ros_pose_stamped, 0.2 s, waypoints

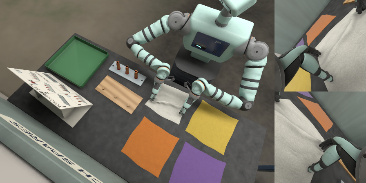R 409 -167 13, 1 0 -100, 100 -3 1, 70, tips 12 -4 104, 18 80 106, 3 78 105. L 406 42 18, 2 0 -100, -100 2 -2, 76, tips 12 5 105, 18 -82 106, 3 -84 105. Base. Camera 874 -79 1028, -38 -19 -91, -47 88 2
right_pose: {position: {x: 0.4087, y: -0.1669, z: 0.0125}, orientation: {x: 0.716, y: 0.698, z: 0.004, w: 0.005}}
right_gripper: {position: 0.0700}
right_thumb: {thumb_x: 0.0124, thumb_y: -0.0037, thumb_z: 0.1044}
right_index: {index_x: 0.0178, index_y: 0.0798, index_z: 0.1060}
right_middle: {middle_x: 0.0033, middle_y: 0.0780, middle_z: 0.1051}
left_pose: {position: {x: 0.4057, y: 0.0424, z: 0.0181}, orientation: {x: -0.699, y: 0.715, z: -0.007, w: 0.005}}
left_gripper: {position: 0.0760}
left_thumb: {thumb_x: 0.0123, thumb_y: 0.0054, thumb_z: 0.1046}
left_index: {index_x: 0.0176, index_y: -0.0824, index_z: 0.1058}
left_middle: {middle_x: 0.0033, middle_y: -0.0839, middle_z: 0.1054}
base: {forward: 0.0000, left: 0.0000, turn_left: 0.000}

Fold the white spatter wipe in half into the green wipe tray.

right_pose: {position: {x: 0.4093, y: -0.1673, z: 0.0105}, orientation: {x: 0.716, y: 0.698, z: 0.004, w: 0.006}}
right_gripper: {position: 0.0691}
right_thumb: {thumb_x: 0.0124, thumb_y: -0.0022, thumb_z: 0.1046}
right_index: {index_x: 0.0178, index_y: 0.0802, index_z: 0.1058}
right_middle: {middle_x: 0.0032, middle_y: 0.0794, middle_z: 0.1053}
left_pose: {position: {x: 0.4010, y: 0.0399, z: 0.0147}, orientation: {x: -0.699, y: 0.715, z: -0.007, w: 0.005}}
left_gripper: {position: 0.0792}
left_thumb: {thumb_x: 0.0125, thumb_y: 0.0065, thumb_z: 0.1045}
left_index: {index_x: 0.0176, index_y: -0.0855, index_z: 0.1058}
left_middle: {middle_x: 0.0034, middle_y: -0.0859, middle_z: 0.1053}
